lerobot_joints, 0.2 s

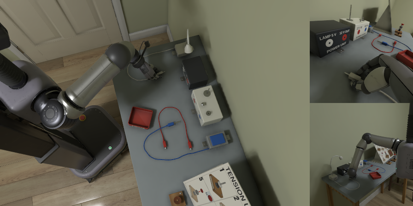R joints 109 5 25 94 86 72 27, 515 -182 14, 53 -22 -82, -38 -92 0, 10, tips 13 23 105, 13 56 105, 5 36 62, -8 34 56. Torso joints 741. Base. Camera 166 -579 1154, 19 25 -95, 71 -70 -4
{"j1.pos": 108.6, "j2.pos": 5.1, "j3.pos": 24.8, "j4.pos": 93.7, "j5.pos": 86.3, "j6.pos": 72.0, "j7.pos": 26.9, "grip.pos": 13, "thumb_x.pos": 12.8, "thumb_y.pos": 23.0, "thumb_z.pos": 104.6, "index_x.pos": 13.2, "index_y.pos": 55.6, "index_z.pos": 105.4, "middle_x.pos": 5.2, "middle_y.pos": 36.5, "middle_z.pos": 62.1, "ring_x.pos": -8.5, "ring_y.pos": 33.7, "ring_z.pos": 55.5, "t1.pos": 740.7, "forward.pos": 0.0, "left.pos": 0.0, "turn_left.pos": 0.0}

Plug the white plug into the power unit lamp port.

{"j1.pos": 108.1, "j2.pos": 5.0, "j3.pos": 24.7, "j4.pos": 93.2, "j5.pos": 86.1, "j6.pos": 71.8, "j7.pos": 27.0, "grip.pos": 15, "thumb_x.pos": 12.9, "thumb_y.pos": 21.9, "thumb_z.pos": 105.0, "index_x.pos": 13.2, "index_y.pos": 57.0, "index_z.pos": 105.7, "middle_x.pos": 5.2, "middle_y.pos": 36.5, "middle_z.pos": 62.6, "ring_x.pos": -8.5, "ring_y.pos": 33.7, "ring_z.pos": 56.0, "t1.pos": 740.7, "forward.pos": -0.1, "left.pos": 0.1, "turn_left.pos": 0.0}
